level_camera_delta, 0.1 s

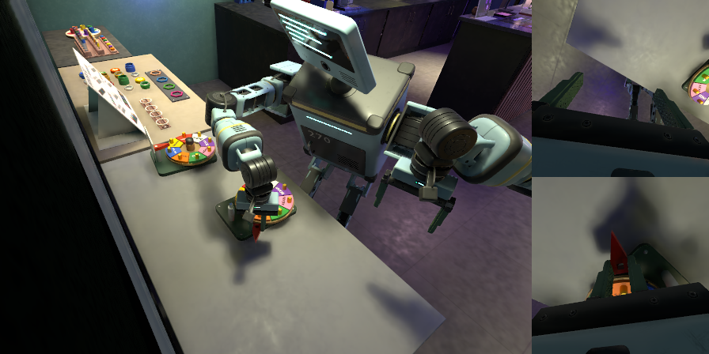R 4 671 555, 0 100 0, -100 0 2, 23. L 330 475 442, 0 100 0, -80 0 60, 110. Base. Camera 740, 3 65 76, 100 -5 0

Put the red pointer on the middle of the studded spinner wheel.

R494495505500481500489
